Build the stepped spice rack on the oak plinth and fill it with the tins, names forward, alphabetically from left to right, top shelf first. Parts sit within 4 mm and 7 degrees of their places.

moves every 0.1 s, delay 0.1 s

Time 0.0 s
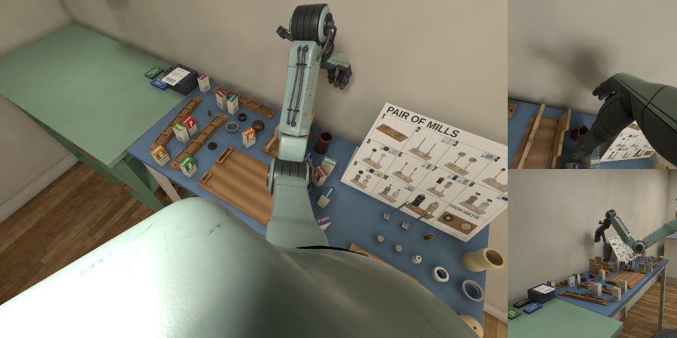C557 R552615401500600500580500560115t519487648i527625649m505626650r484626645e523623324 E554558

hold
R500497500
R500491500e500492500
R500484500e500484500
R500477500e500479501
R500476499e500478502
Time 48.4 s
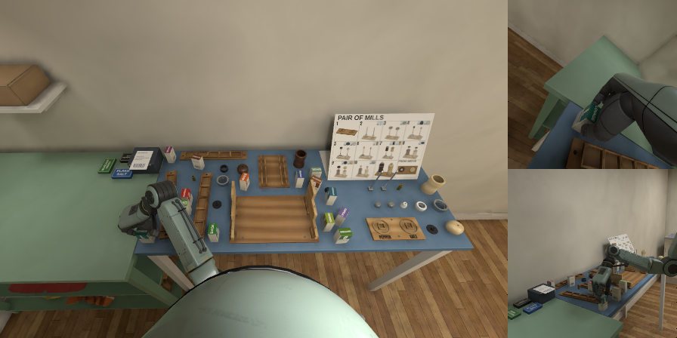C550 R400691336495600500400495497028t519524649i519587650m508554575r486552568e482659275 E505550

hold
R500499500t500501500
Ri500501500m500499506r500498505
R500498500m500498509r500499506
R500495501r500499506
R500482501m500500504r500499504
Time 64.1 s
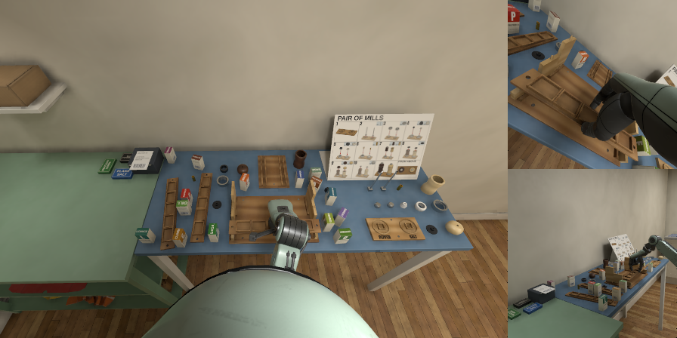C550 R520687344501600503497497600021t520528649i520582650m508554576r487552567e500665237 E505550

R500503500
R500503500
R500504500
R500504499
R500504499
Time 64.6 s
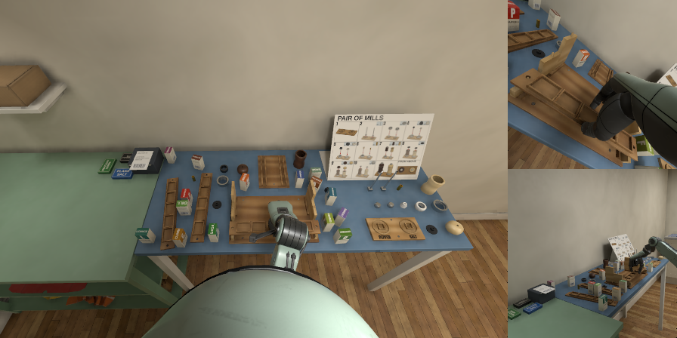C550 R520689343501600503497497600021t520528649i520582650m508554576r487552567e500665236 E505550

R500504500
R500503501
R500502500
hold
hold
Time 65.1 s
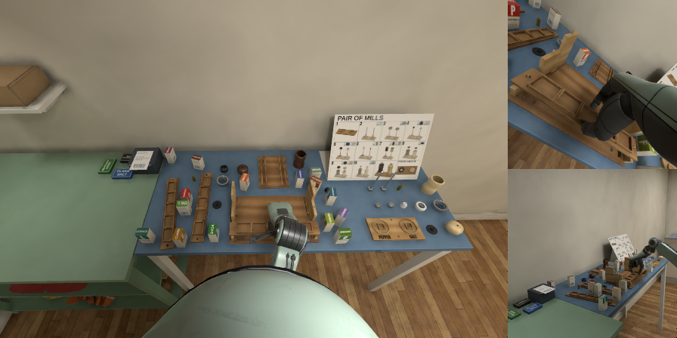C550 R520690344501600504497496600021t520528649i520583650m508554576r487552567e500665235 E505550

R500501500
Rt500504499i501496499
Rt500499500i500501500
hold
Rt500499500
Rt500499500i500501500
Rt500498500i499502500
Rt500494500i499506500m500499502r500499502
Rt500490500i499510499m500499507r500498506
Rt500488500i500510500r500499506
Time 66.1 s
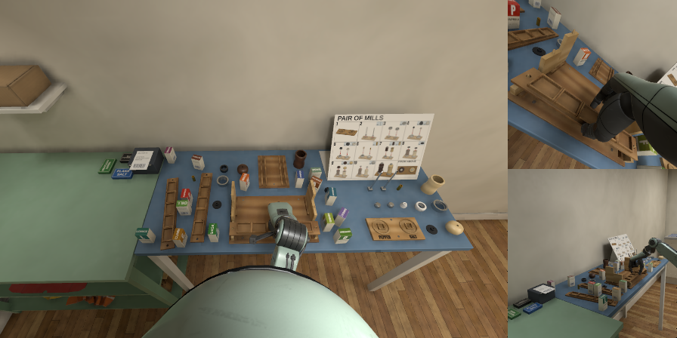C550 R520690343501600503497497600027t519525649i519587650m508554576r487552568e500665235 E505550

Rt500494500i500506500m500500507r500499507
Rt500499500m499500507r500499506
Rr500498505
Ri500499500m500500504r500499503
R500499500
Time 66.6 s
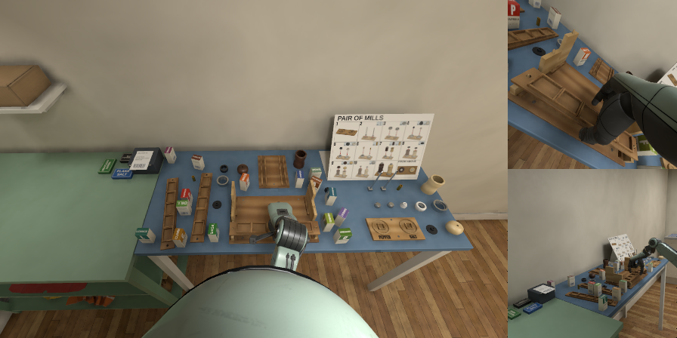C550 R520691344501600504497497600040t519516649i519596650m508553588r487549578e499665235 E505550

Rm500500501r500500501
hold
hold
R500499500
R500498500
R500497500
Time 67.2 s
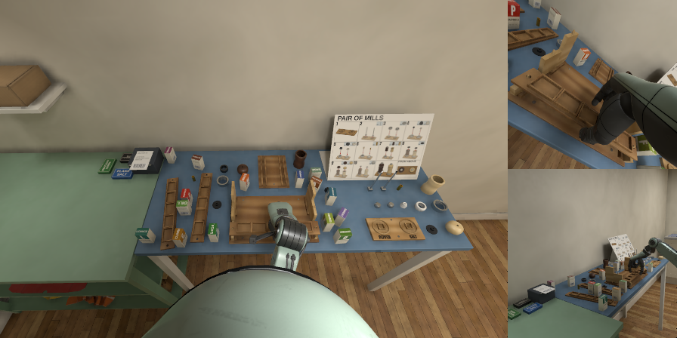C550 R520690343501600504497497600039t519516649i519595650m508552589r487548580e500665235 E505550

R500488500
R500475500
R500464500
R500457500
R500462501
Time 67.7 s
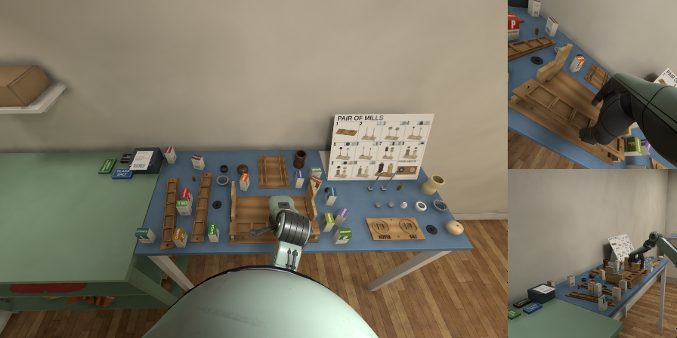C550 R520677343502600504497496600039t519516649i519595650m508552590r487548580e501665240 E505550

R500473501
R500485500
R500494499
hold
hold
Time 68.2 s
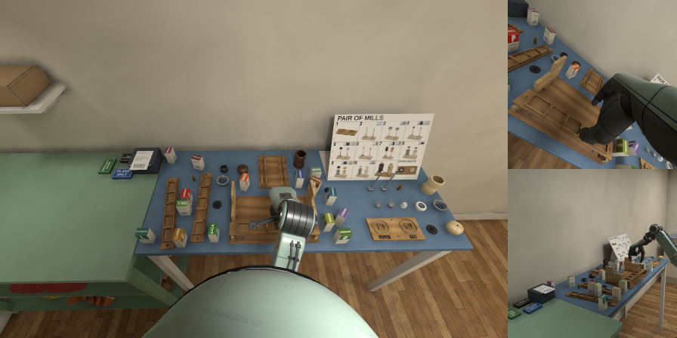C550 R520667343501600504497496600039t519516649i519595650m508552590r487548580e504665248 E505550

hold
Rt500499500i501503500m500500502
Rt500492501i503510501m499499515
Rt500481501i506520501m498518542
Rt500476499i507525499m500556555
Rt500479498i507516499m501569541
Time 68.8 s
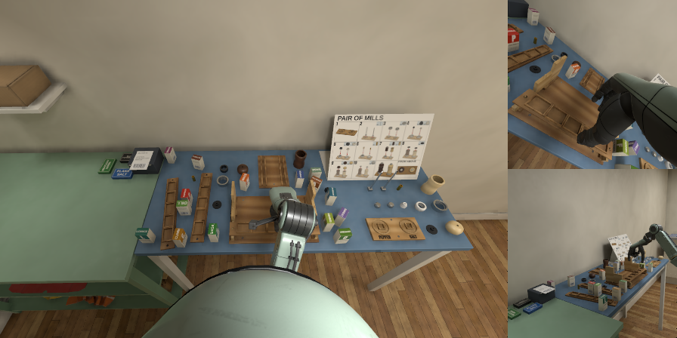C550 R520667343501600504497496600075t519499650i525616651m506570634r487548580e504665248 E505550

Ri506509498m502547516
Ri504503499m501525501
Rm501510500
hold
hold
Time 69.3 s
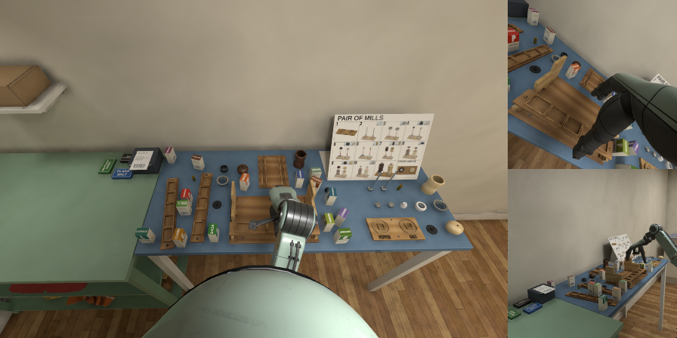C550 R520667343501600504497496600115t519487647i531622650m508625650r487548580e504665248 E505550

R493496502500495500500t500505502i500501500
R485492505500489500500t500509502i500498500m500496500
R480492506500485500500t500512501i500494500m500492500
R476495507500483500500t500511500i500491499m500490499
R472497508500482501500t501508500i500491499m500489500
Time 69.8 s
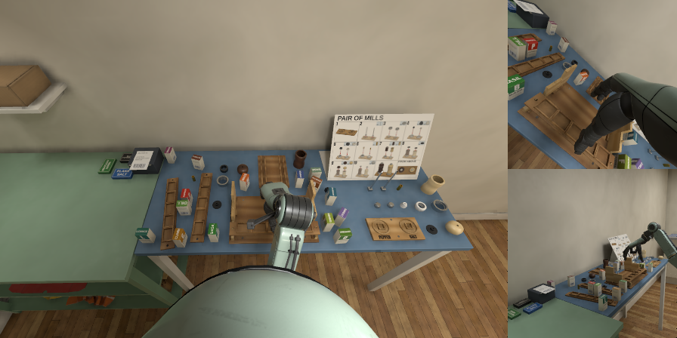C550 R513664345501600504480496598104t519496649i530617651m508620650r487548580e505665252 E505550

R469498509500482501500t501505500i500491499m500489500
R465499509500482501500i500490500m500489500
R463500510500482501500t500501498i500489500m500489500
R460501511500482501500t499504499i500494500m500495500
R458501512500482501500t499508500i500495500m500495500
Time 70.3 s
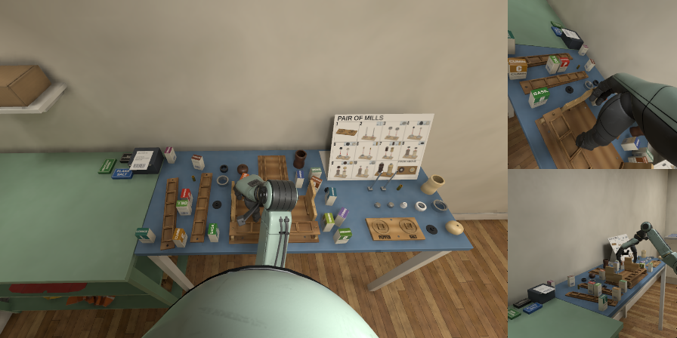C550 R492664351499600503444497583077t520505649i530600650m508602650r487548580e505664262 E505550

R457503512500482501500t500510500m500496500
R456503512501482501500i500494500m500495499r500500499
R456504512501482502500t500499500i500499500m500499500r500500501
R456505512500482502500t500501500i500501500m500499500r500500501
R457506512500482501500m500500501r500500501
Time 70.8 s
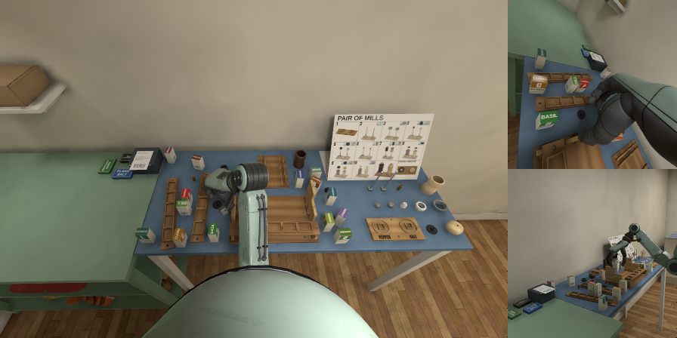C550 R469666357498600503421496561066t520512649i530596650m508598649r487548580e502662271 E505550

R458506511500482501500
R459507511500482501500
R461508511500482501500t500501500
R464509510500482502500
R467509509501482502500
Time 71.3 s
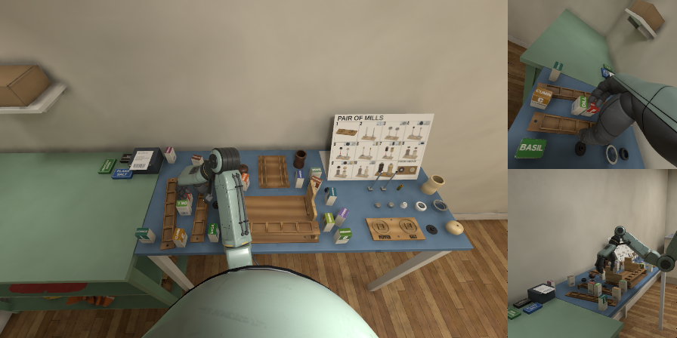C550 R445670363496600501404496527064t520514649i530598650m508598650r487548580e494657286 E505550

R471510508501482501500
R474510507500482501500
R478513506500484501500
R481515505500486501500
R489518503500492501500
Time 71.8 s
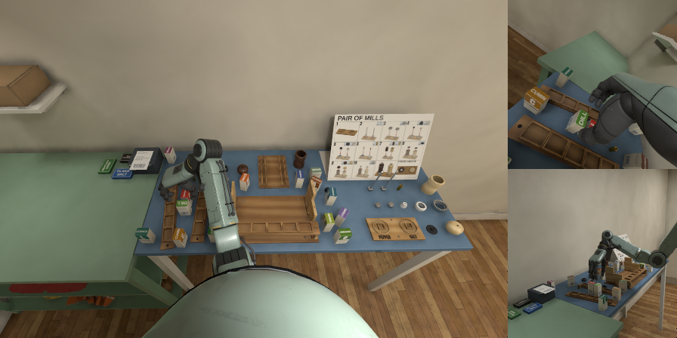C550 R431677366495600499400495494064t520514649i530598650m508598650r487548580e488651296 E505550

R497518501
R500511499501500500500
hold
R500500500500500500500
hold
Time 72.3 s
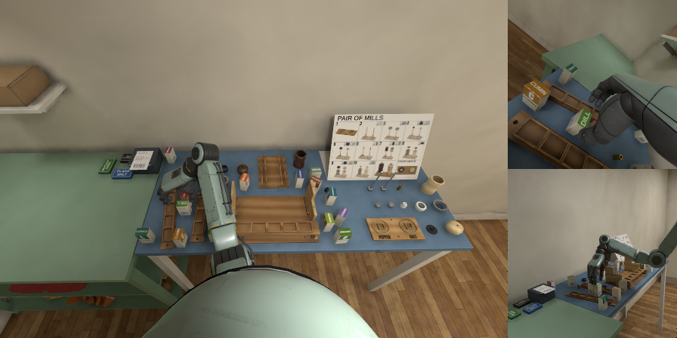C550 R430682366495600500400495492064t520514649i530598650m508598650r487548580e487651296 E505550

hold
hold
R501507499t500502500i500498500m500498500
R501515499t500505500i500495500m500494500
R500518500t500508500i500492500m500491500
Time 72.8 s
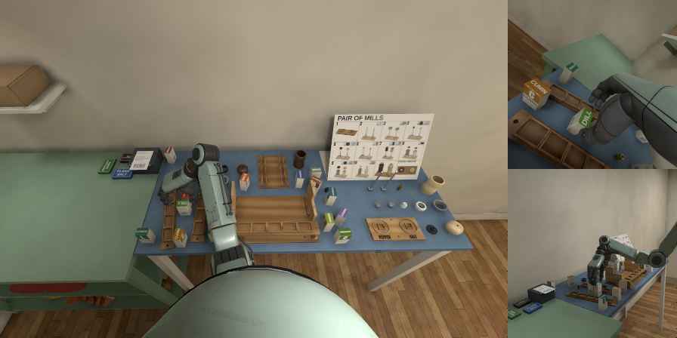C550 R430685366495600499400495492060t520516649i530596650m508595650r487548580e488651295 E505550

R500517500t500510500i500490500m500489500
R500512500t500509500i500496500m500494500
R500506500t500503500i500496500m500496500
Rt500499499i501500500r500500499
Rt500511497i500494499m500492497r500500498
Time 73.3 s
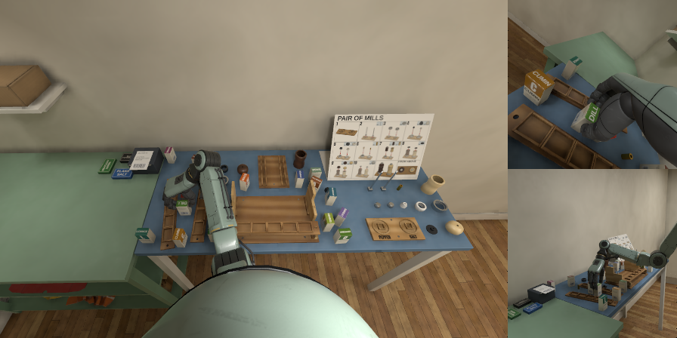C550 R430691366495600499400495492044t520524649i531587650m508586650r487548580e488652294 E505550

Rt502524494i499489497m499487495r500500496
Rt502530492i498486497m499485495
Rt502528493m499487496r500500496
Rm500486496r500500497
R500499500t502525494i499488498m500487496r500500497
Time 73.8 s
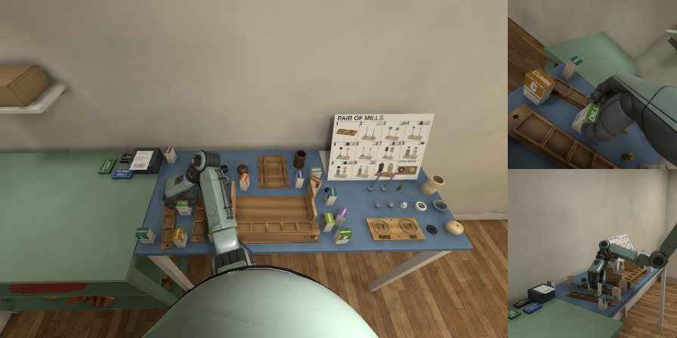C550 R430691366495600500400495492039t520526648i530585649m508584650r487549575e488652294 E505550

R500496500t502523495i499489498m500488496r500500497
R500483500t501520496i499491498m499490497r500501497
R500469500t501517497i500492499m499491498r500501497
R500457500t501515497i500493499m500492498r500501497
R500450500t501513498i500494499m500493498r500501497
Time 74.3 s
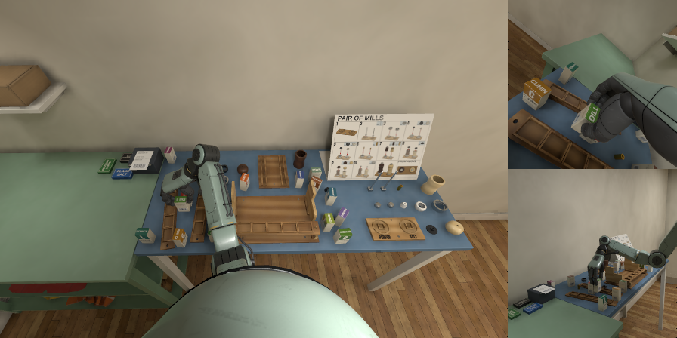C550 R430678366495600500400495492040t520526648i531585650m508584650r487550570e487650296 E505550

R501449500t501512498i499495499
R503453502499502500500t500510498i499496499m500494498r500502498
R512461506499508501500t500509498m500495498
R522469510499513501500
R529477512500516501500t501511498
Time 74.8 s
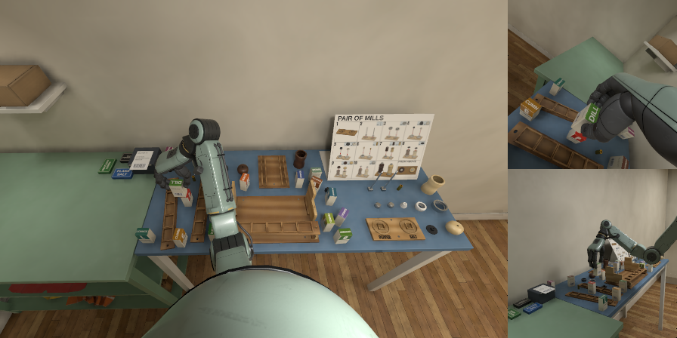C550 R434656368494600500400494500041t519525648i530585650m508584650r487552567e487646302 E505550

R530483512500518501500t501515497i500494499m500493498
R532487512500519501500t501517497i500493499m499492498
R535488512500518500500
R539489512500518500500t501517497i499492499m499491498
R542491513501518501500t501516497
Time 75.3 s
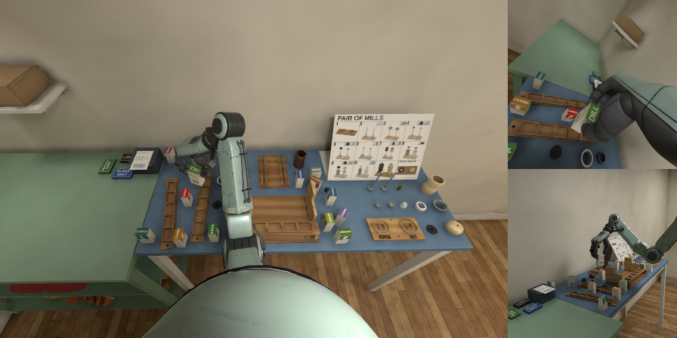C550 R452647375493600502406492534040t520526648i531585650m508584650r487552567e494647303 E505550

R545492512501518501500t501515497i499493498
R547493512500518500500t501513498i499494499m500493498
R550494512500518500500t501511498i500495499m500494498
R551495511501518500500
R552496510501518499500t500510498
